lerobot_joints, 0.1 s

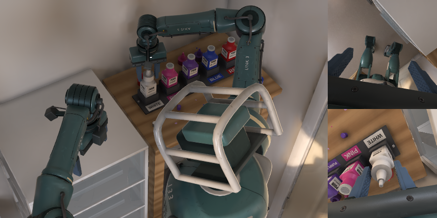R joints -24 123 22 103 -62 79 72, 415 -385 113, -1 -1 -100, 75 66 -1, 46. L joints 137 24 -97 98 -46 97 -106, 347 58 274, 0 0 -100, 0 -100 0, 110. Torso joints 265. Base. Camera -120 653 1336, 27 -59 -77, -89 -45 3
{"right_j1.pos": -24.0, "right_j2.pos": 123.3, "right_j3.pos": 21.7, "right_j4.pos": 103.1, "right_j5.pos": -61.9, "right_j6.pos": 78.7, "right_j7.pos": 71.9, "right_grip.pos": 42, "left_j1.pos": 136.9, "left_j2.pos": 24.2, "left_j3.pos": -96.9, "left_j4.pos": 97.7, "left_j5.pos": -46.0, "left_j6.pos": 97.1, "left_j7.pos": -106.4, "left_grip.pos": 100, "t1.pos": 265.3, "forward.pos": 0.0, "left.pos": 0.0, "turn_left.pos": 0.0}

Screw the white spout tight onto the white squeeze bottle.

{"right_j1.pos": -23.9, "right_j2.pos": 123.3, "right_j3.pos": 21.7, "right_j4.pos": 103.2, "right_j5.pos": -61.9, "right_j6.pos": 78.7, "right_j7.pos": 71.9, "right_grip.pos": 23, "left_j1.pos": 137.0, "left_j2.pos": 24.2, "left_j3.pos": -96.9, "left_j4.pos": 97.7, "left_j5.pos": -46.0, "left_j6.pos": 97.1, "left_j7.pos": -106.4, "left_grip.pos": 100, "t1.pos": 265.3, "forward.pos": -0.2, "left.pos": 0.1, "turn_left.pos": 0.0}
